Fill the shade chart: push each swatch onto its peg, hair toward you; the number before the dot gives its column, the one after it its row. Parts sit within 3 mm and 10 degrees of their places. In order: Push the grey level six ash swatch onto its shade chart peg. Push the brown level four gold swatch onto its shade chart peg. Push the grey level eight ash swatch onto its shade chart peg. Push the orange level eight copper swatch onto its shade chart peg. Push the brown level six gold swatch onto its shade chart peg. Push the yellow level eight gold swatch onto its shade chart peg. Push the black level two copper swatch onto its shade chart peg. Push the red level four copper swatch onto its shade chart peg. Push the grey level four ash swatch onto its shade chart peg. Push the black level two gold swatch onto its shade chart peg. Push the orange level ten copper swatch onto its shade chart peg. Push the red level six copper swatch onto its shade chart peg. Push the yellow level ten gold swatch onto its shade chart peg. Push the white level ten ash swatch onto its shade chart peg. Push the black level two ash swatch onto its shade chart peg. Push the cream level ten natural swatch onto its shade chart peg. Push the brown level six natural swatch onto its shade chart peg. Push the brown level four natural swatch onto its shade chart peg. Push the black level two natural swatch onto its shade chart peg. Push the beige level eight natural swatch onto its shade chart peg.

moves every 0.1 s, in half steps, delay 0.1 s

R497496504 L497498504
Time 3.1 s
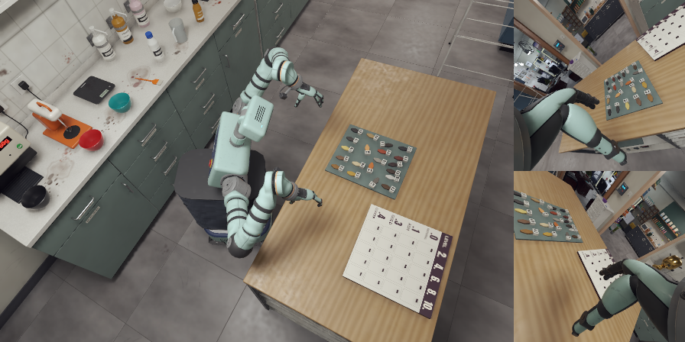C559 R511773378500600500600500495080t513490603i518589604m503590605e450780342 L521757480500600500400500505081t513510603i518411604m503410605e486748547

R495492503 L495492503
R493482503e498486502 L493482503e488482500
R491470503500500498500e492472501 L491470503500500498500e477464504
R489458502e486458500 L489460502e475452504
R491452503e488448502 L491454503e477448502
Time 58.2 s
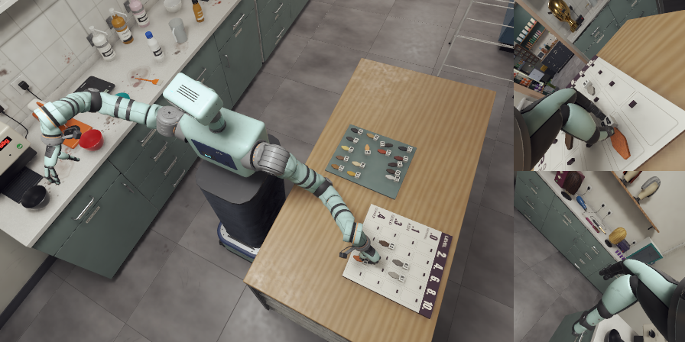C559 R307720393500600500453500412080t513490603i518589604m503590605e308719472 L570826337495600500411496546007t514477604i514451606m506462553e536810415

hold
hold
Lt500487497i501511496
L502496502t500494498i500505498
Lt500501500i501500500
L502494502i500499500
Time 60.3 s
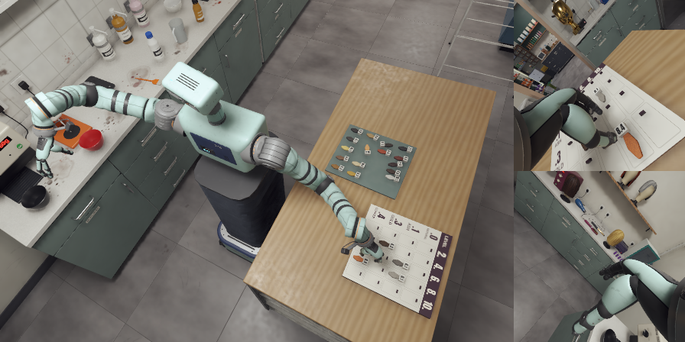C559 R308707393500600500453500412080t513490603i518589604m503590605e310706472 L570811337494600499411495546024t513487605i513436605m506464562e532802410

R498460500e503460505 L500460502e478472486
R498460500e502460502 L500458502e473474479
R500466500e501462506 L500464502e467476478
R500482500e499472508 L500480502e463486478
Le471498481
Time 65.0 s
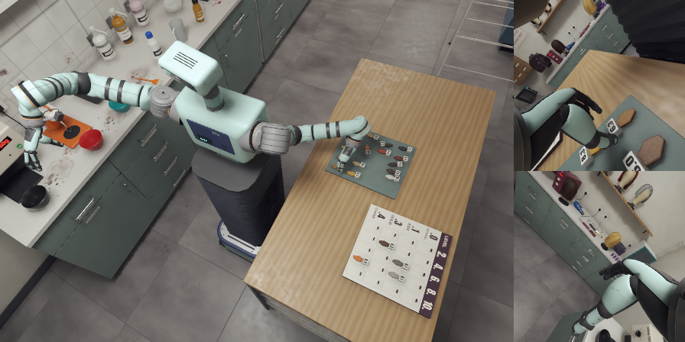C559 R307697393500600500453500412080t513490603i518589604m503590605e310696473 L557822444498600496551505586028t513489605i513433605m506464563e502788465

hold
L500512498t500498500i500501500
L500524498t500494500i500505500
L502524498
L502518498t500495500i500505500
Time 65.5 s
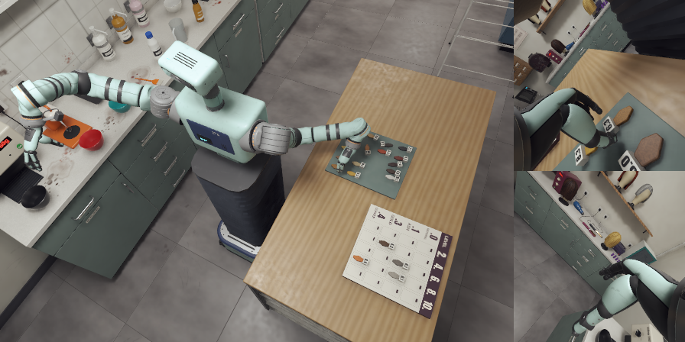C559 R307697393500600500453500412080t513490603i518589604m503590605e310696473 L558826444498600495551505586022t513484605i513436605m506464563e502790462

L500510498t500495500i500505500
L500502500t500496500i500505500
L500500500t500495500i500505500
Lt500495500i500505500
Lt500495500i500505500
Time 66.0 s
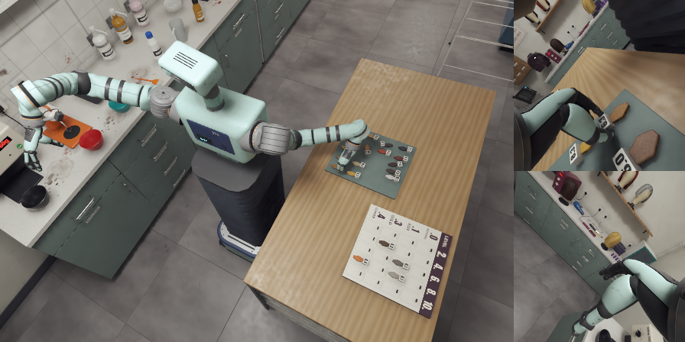C559 R307697393500600500453500412080t513490603i518589604m503590605e310696473 L558828444498600495551505586012t513478605i513443605m506464563e502791461

Lt500499500i500501500
Lt500495498i501505498m500500499
Lt500490497i501509497m500500497
L500496498t501488496i502512496
L500490498i501511497m500500497
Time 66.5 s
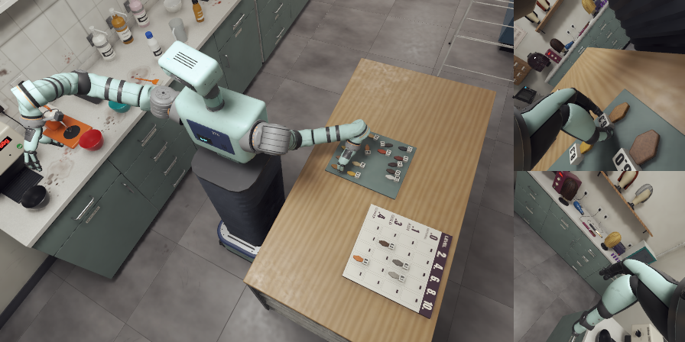C559 R307697393500600500453500412080t513490603i518589604m503590605e310696473 L558828444498600496551505586010t513477604i513445605m506464560e502791461

L500482498m500500497
L501470496
L504458487m500500497
L516456456
L525460421500498502500
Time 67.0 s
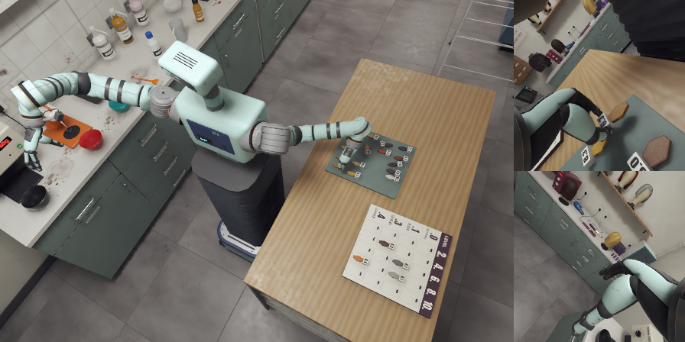C559 R307697393500600500453500412080t513490603i518589604m503590605e310696473 L559820440498600496551505586010t513476604i513445605m506463556e504787465

L534474394m500500498
L541490379e556510459
L542498373500498500500e558504457
L541498375m500499498e559508441
L541498375498496500500e556514420
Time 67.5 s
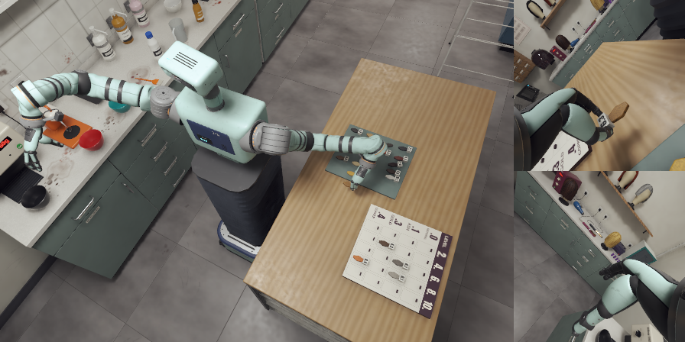C559 R307697393500600500453500412080t513490603i518589604m503590605e310696473 L569816408496600497550505586010t513476604i513445605m506463554e519789453

L541498375e554514410
L541498375500498498500e551508401
L542498373500498498500e546502394
L540498373e543494390
L539498375500496500500e537486387
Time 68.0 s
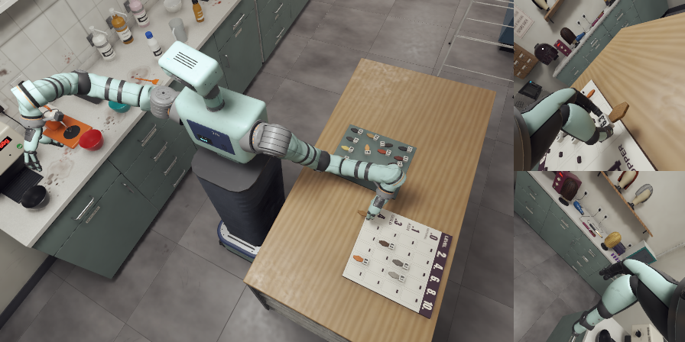C559 R307697393500600500453500412080t513490603i518589604m503590605e310696473 L580817374496600497549505587010t513476604i513445605m506462553e533790426

L541500375
L539504379
L534510392498498498500
L529518412
L517520446
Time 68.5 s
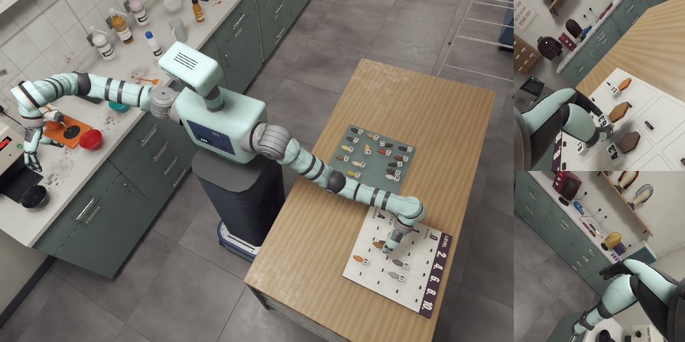C559 R307697392500600500453500412080t513490603i518589604m503590605e310696473 L589820343495600497547505588010t513476604i513445605m506462553e542779399

L506516477
L501508494
hold
hold
hold
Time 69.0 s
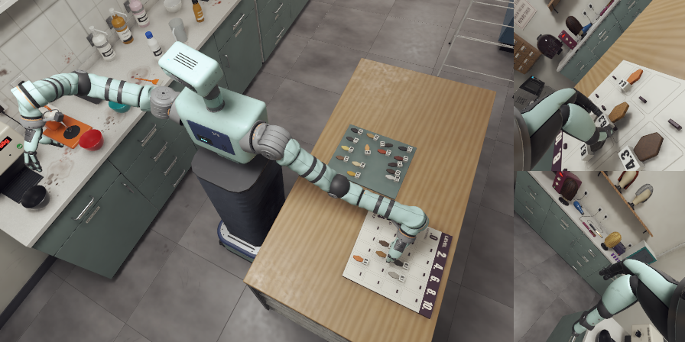C559 R307697393500600500453500412080t513490603i518589604m503590605e310696473 L590822340496600496547505588010t513476604i513445605m506462553e543776396

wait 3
L497496504
hold
hold
Lt500489498i502512497
hold
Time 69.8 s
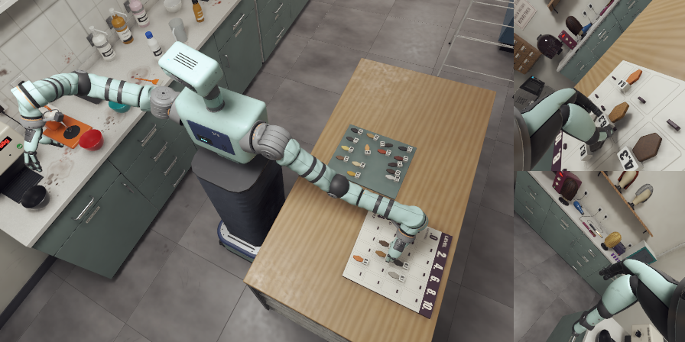C559 R307697392500600500453500412080t513490603i518589604m503590605e310696473 L590822340496600496547505588010t513476604i513445605m506462553e542777396

L500500502
L501504504502500498500
L501510504502502498500
L500512502
L498514502
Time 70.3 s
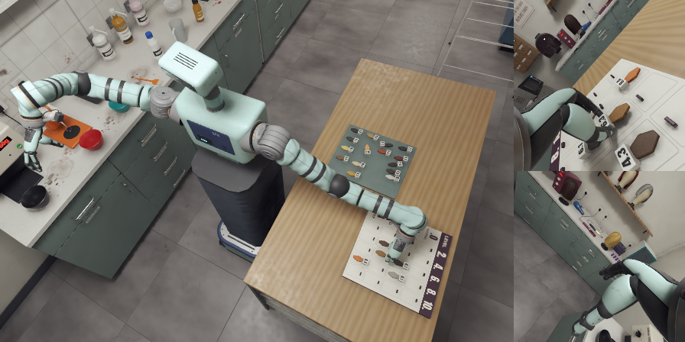C559 R307697392500600500453500412080t513490603i518589604m503590605e310696473 L590825341497600497547504588010t512477605i513445605m506462553e543776396

L500514502
L500510502
hold
hold
hold
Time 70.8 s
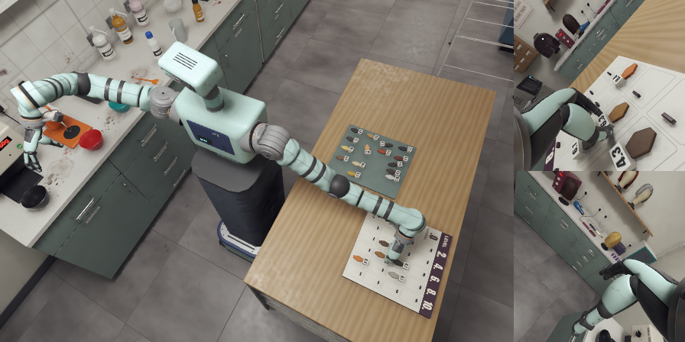C559 R307697393500600500453500412080t513490603i518589604m503590605e310696473 L590827341497600497547504588010t513476605i513445605m506462553e543776395

hold
L500498502t500494499i501506499
Lt499500500i500500501
L500496502t500501500i500499500
L500494502t500502500i500499500
L500488502t500502500i500499499
L500482502t500503500i500498500
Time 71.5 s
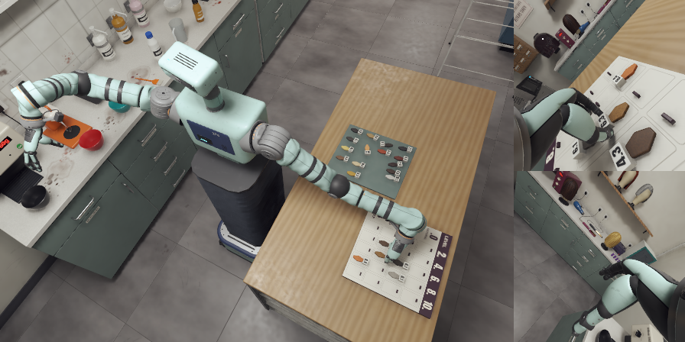C559 R307697392500600500453500412080t513490603i518589604m503590605e310696473 L590826341497600497547504588014t512478605i513442606m506462553e543776396

L499472504500498500500t500508500i500492500m500501504
L498462510500496500500i500493500m500501506
L491460539500482500500i500496500m500501506e476538536
L486462571502466498500m499500505e459562564
L482474596502454498500m499500504e447568584
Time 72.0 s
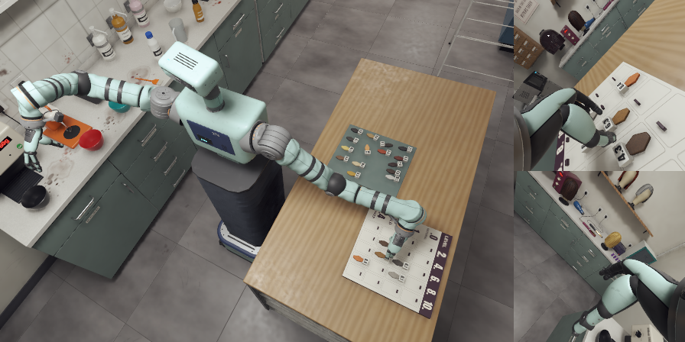C559 R308697392500600500453500412080t513490603i518589604m503590605e310696473 L589818349498600498535503594024t512486605i513435606m506464559e538784404

L479488612502448500500e438562591
L478494618502444500500e433552586
L478498616504444501500e430540577
L479498614504444503500e430532569
L479498614504444503500e431526561
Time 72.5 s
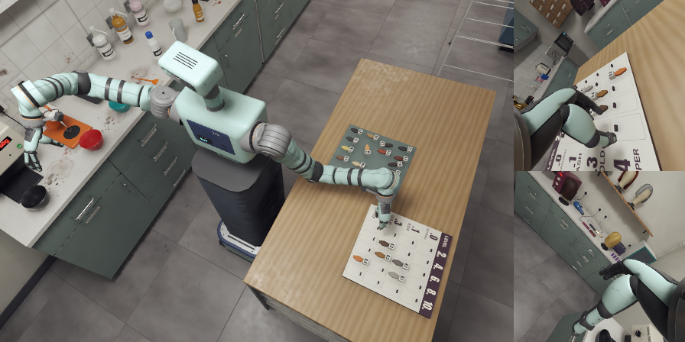C559 R307697393500600500453500412080t513490603i518589604m503590605e310696473 L584816379499600499484501599024t512486605i513435606m505464562e520798426

L481500614504444501500e430520555
L481500614504444501500e431514549
L480500616504442503500e435508540
L481500614504444503500e440514504
L481502612504444503500e449518463
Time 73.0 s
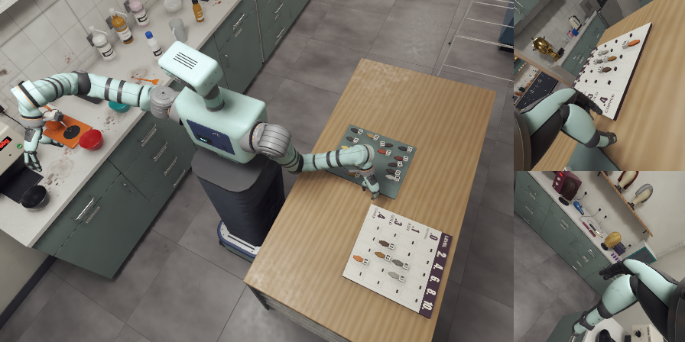C559 R307697393500600500453500412080t513490603i518589604m503590605e310696473 L579816411498600501436498577024t512486605i513435606m505464562e502802437

L482508608504444503500e466518439
L484518597506452503500e477512445
L485524575504462503500e486508463
L492522547504476503500e490504478
L496518522e494502489
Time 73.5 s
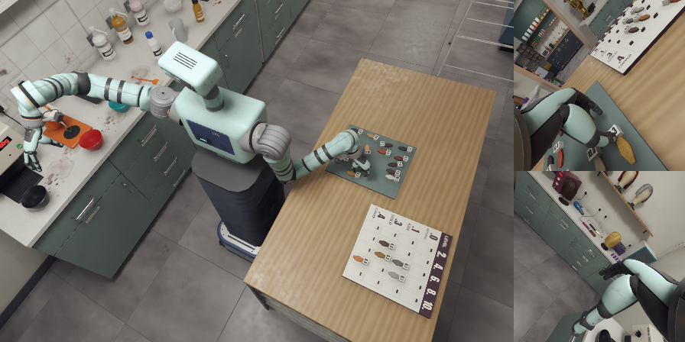C559 R307697393500600500453500412080t513490603i518589604m503590605e310696473 L575820434496600502411496546024t512486605i513435606m505464562e495805426

L499510506502498500500
L502502500
hold
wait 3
L502500498
hold
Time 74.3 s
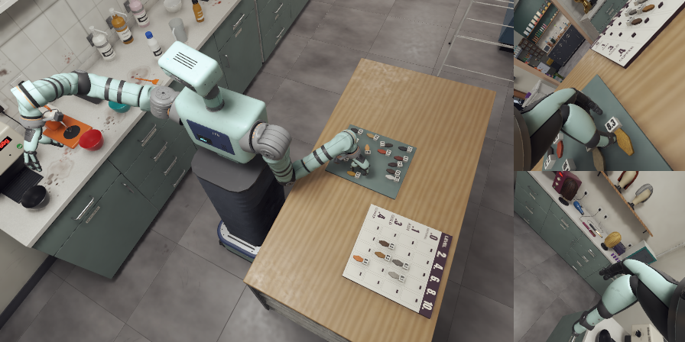C559 R307697393500600500453500412080t513490603i518589604m503590605e310696473 L575822435496600503411495545024t512486605i513435606m505464562e495805425

hold
hold
L500510498t500494500i500506500
L500520498
L502522500t500494500i500506500e496502489
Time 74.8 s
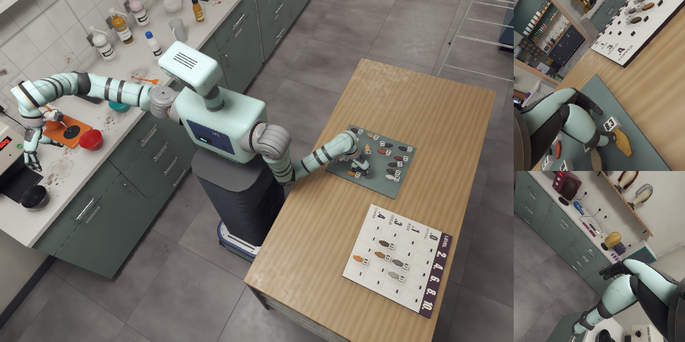C559 R307697393500600500453500412080t513490603i518589604m503590605e310696473 L575824434496600503411495545018t512483605i513439606m505464562e494805425

L502518500t500494500i500507500e501502482
L500512498t500494500i500506500
Lt500494500i500507500
Lt500494500i500507500
Lt500493499i500504499
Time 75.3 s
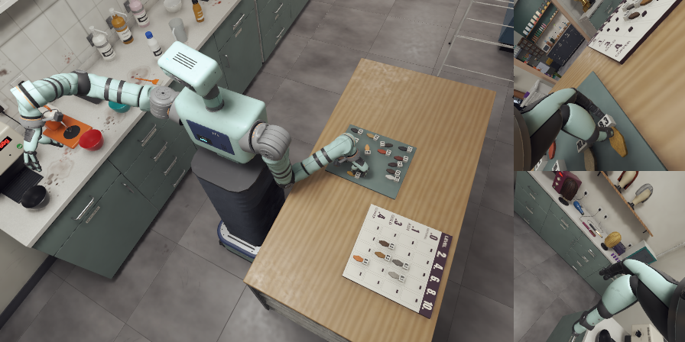C559 R307697393500600500453500412080t513490603i518589604m503590605e310696473 L575827434496600503411495545008t512476605i513447606m505464562e494806422

Lt500493499i500502499
L502502500t501495499i501507499
Lt501491497i502512497m500500499
Lt502487496i503516495m500500497
Lt502486495i503517494
L502494500m500500497
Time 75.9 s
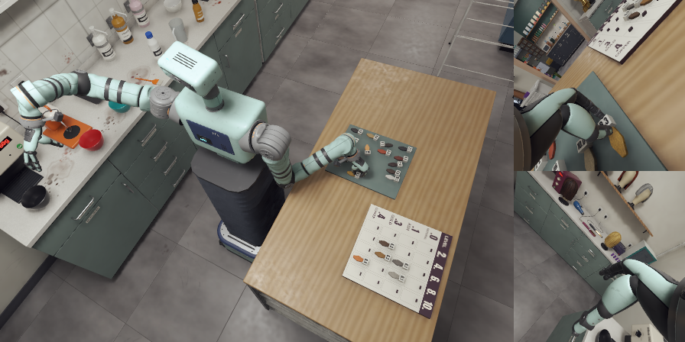C559 R307697393500600500453500412080t513490603i518589604m503590605e310696473 L575827434496600503411495545006t513474605i513449606m505463560e494806422

L500486500t501486496m500500497
L501472496i502515495
L502460488m500500497
L507456459500500502500e520498477
L511460423e520498453
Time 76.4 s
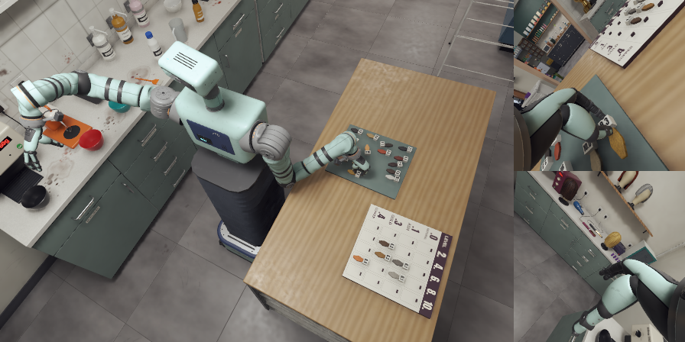C559 R307697393500600500453500412080t513490603i518589604m503590605e310696473 L575821432496600503411495545006t512475605i514449606m505463556e496805421

L514474395m500500498e513498437
L514490379e503498432
L513496372498500500500e499496431
L513496374t502485496m500499499e499492435
L513498374498502500500e500488439
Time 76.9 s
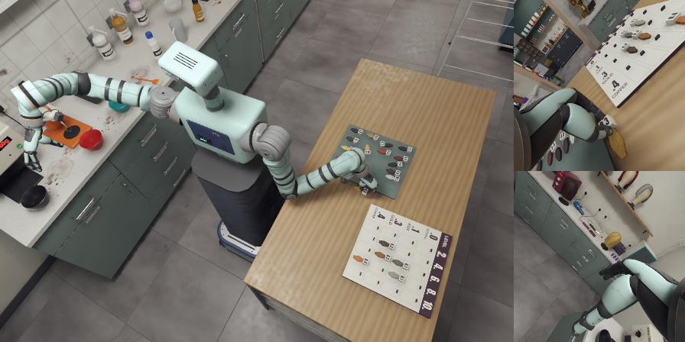C559 R307697392500600500453500412080t513490603i518589604m503590605e310696473 L578816401495600502411494545006t512475605i514449606m505463554e498804403

L513498374
L513498376
L513498376
L513498374498502500500
L513498374
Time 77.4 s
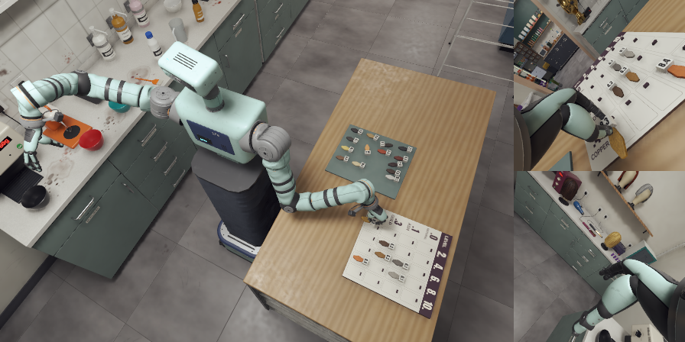C559 R307697392500600500453500412080t513490603i518589604m503590605e310696473 L581816367495600502411494546006t512475605i514449606m505462553e499799388

L513500376
L512504378496500499500
L510510392
L507514410
L505516444
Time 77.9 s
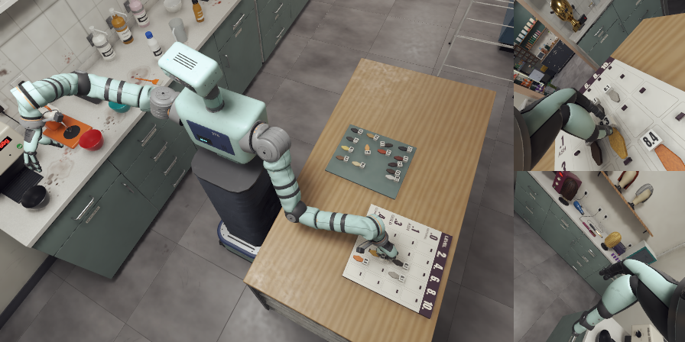C559 R307697392500600500453500412080t513490603i518589604m503590605e310696473 L584818334495600501412495546006t512474605i514449606m505462553e504792377

L502516476
L501510496
hold
hold
L500498502
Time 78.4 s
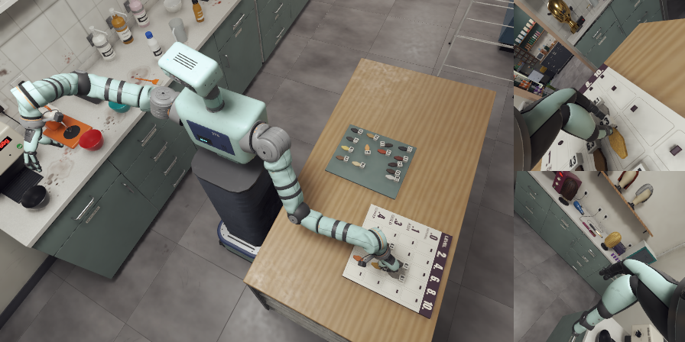C559 R307697392500600500453500412080t513490603i518589604m503590605e310696473 L584821328495600501412495546006t512474605i514449606m505462553e505792377

hold
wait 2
L501496504
hold
hold
Lt503485495m500500499
